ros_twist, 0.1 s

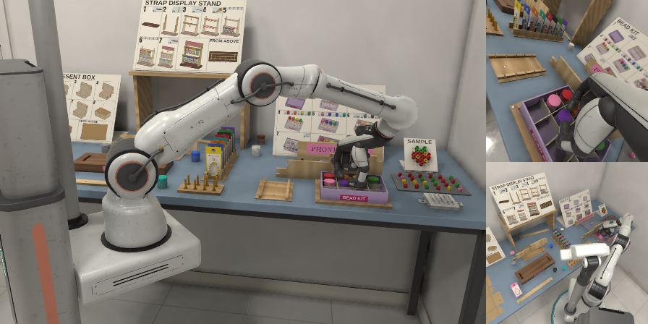R 703 -94 37, -9 5 -99, 19 98 3, 13, tips 24 42 155, 25 89 157, 9 63 96, -15 59 85, -30 57 78. Base. Camera -269 -928 543, 54 77 -34, 82 -57 1

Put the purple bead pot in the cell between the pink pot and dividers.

twist: {linear: {x: 0.000, y: 0.000, z: 0.000}, angular: {x: 0.00, y: 0.00, z: 0.00}}
gripper: {position: 0.012}
thumb: {thumb_x: -0.010, thumb_y: -0.010, thumb_z: 0.000}
index: {index_x: 0.000, index_y: 0.000, index_z: 0.000}
middle: {middle_x: 0.000, middle_y: 0.000, middle_z: 0.000}
ring: {ring_x: 0.000, ring_y: 0.000, ring_z: 0.000}
little: {little_x: 0.000, little_y: 0.000, little_z: 0.000}
cmd_vel: {linear: {x: 0.000, y: 0.000}, angular: {z: 0.00}}
